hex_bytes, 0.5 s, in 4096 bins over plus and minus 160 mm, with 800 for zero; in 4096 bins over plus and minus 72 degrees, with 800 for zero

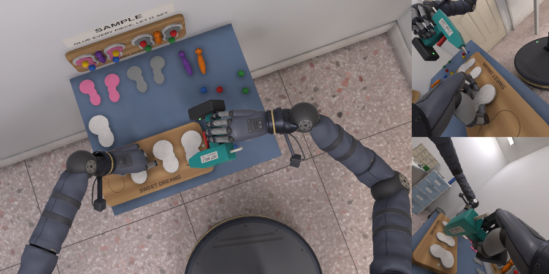R 21 1220 181, -71 70 3, -69 -69 -23, 22, tips 15 26 124, 21 64 125, 4 63 125, -13 62 122, -29 61 109. L -194 1365 109, 0 100 0, -98 0 -22, 20, tips 16 -22 106, 17 -71 107, 6 -44 68, -10 -41 60, -21 -41 54. Base. Camera 2164, 0 99 14, 100 0 0

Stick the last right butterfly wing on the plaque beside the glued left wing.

800800800800800800ED88008008008008008008008008008008008008008008008017FF8578008007FCBEE7FE83A8097FB7B2811800800800800800800800800800800800800
